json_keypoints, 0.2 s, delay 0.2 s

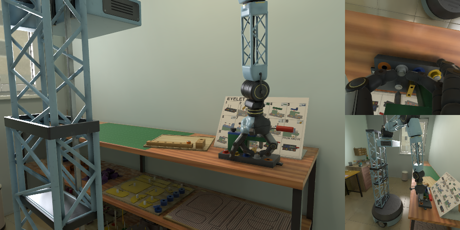R 578 -363 38, 19 2 -98, -18 98 -1, 19, tips 0 -24 158, 30 95 176, 0 18 161, -30 99 175. Base. Camera -396 -732 332, 76 64 -12, 65 -76 -1
{"arm": {"points": [554.7, -365.5, 155.8, 581.0, -381.8, 38.2, 574.1, -343.5, 37.8], "thumb": [0.0, -24.3, 158.0], "index": [30.3, 95.3, 175.9], "middle": [0.0, 17.9, 160.6], "ring": [-30.3, 98.9, 175.1]}, "base": [0.0, 0.0, 0.000]}

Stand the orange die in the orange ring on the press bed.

{"arm": {"points": [554.8, -365.8, 158.5, 581.6, -384.9, 41.0, 573.7, -341.0, 40.5], "thumb": [0.0, -25.3, 158.0], "index": [30.3, 122.2, 159.0], "middle": [0.0, 22.9, 160.6], "ring": [-30.3, 123.1, 158.5]}, "base": [-0.1, 0.0, 0.000]}
